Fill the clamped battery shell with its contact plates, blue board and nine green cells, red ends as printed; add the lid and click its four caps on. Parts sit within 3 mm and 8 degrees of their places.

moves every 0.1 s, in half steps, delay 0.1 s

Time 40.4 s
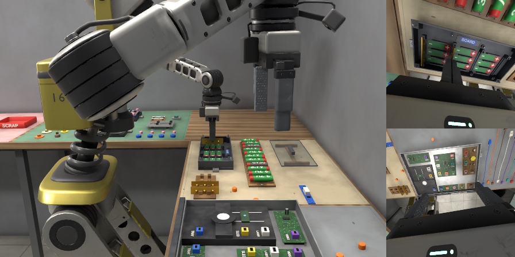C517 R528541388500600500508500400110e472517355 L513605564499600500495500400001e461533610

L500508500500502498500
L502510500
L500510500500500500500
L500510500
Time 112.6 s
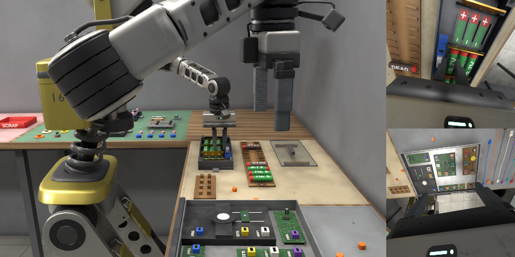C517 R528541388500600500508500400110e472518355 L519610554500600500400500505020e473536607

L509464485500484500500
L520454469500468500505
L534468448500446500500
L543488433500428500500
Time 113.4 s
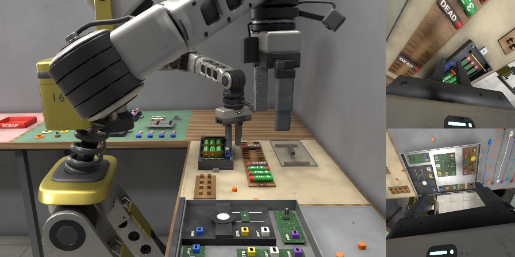C517 R528541388500600500508500400110e472517355 L530602536500600500418500443025e492536596

L548498425500418498500e561504436
L548500425500420498500
L543506431500426498500
L537512441500438500500
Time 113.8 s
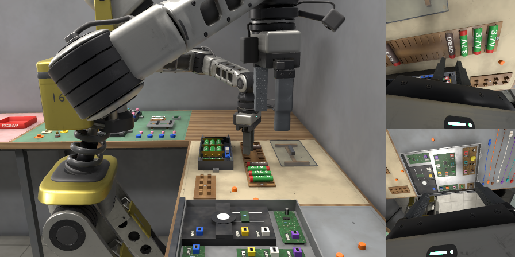C517 R528541388500600500508500400110e472518355 L542602518500600500471500404025e508538579

L523518464498462500500
L509522487498484498500
L500518498500496498500
hold
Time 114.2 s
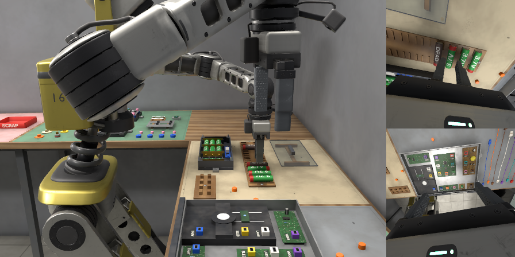C517 R528541388500600500508500400110e472518355 L546606511500600500495500400025e511541574

hold
hold
hold
L502514502
L502528500
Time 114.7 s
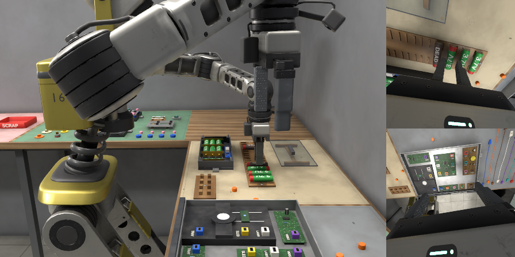C517 R528541388500600500508500400110e472517355 L546607511500600500495500400025e511541574

L500534500500502500500
L498528500
L500516500
L500506500500500500475
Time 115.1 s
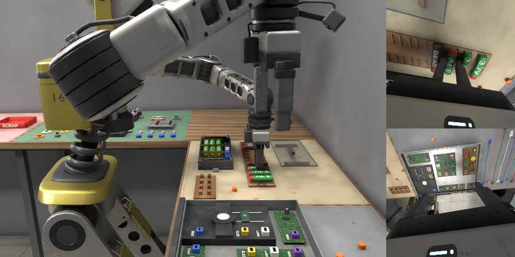C517 R528541388500600500508500400110e472518355 L546613511500600500494500400025e511544573

L500500500
hold
hold
L500496500
L500482500
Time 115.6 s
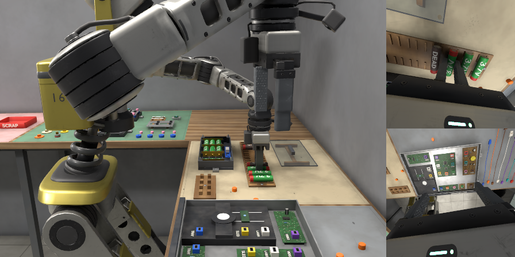C517 R528541388500600500508500400110e472518355 L546613511500600500494500400017e511544573

L498466502500502500500
L483452511500520500500
L466446522500540500500e485462535
L447464534500558502500
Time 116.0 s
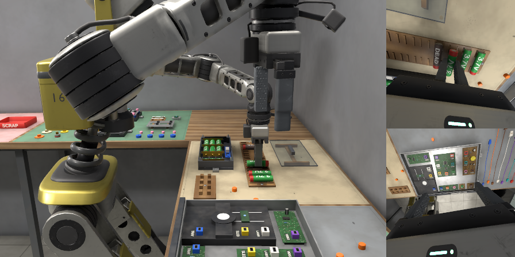C517 R528541388500600500508500400110e472518355 L543605513501600500484500401017e509539577

L437486539500572502500
L433500543500578502500
L433500543500578500500
L431500543500578502500
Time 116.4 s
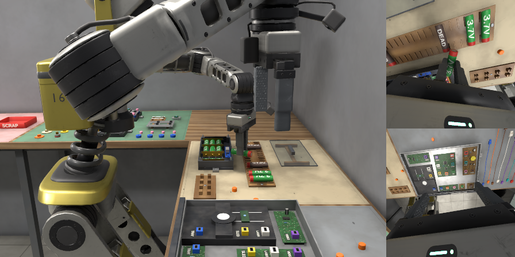C517 R528541388500600500508500400110e472518355 L532602520500600500443500418017e503537586

L431498543500578502500
L433498543500578500500e446486546
L435500543500578500500e445486542
L439506540502570500500e447490538
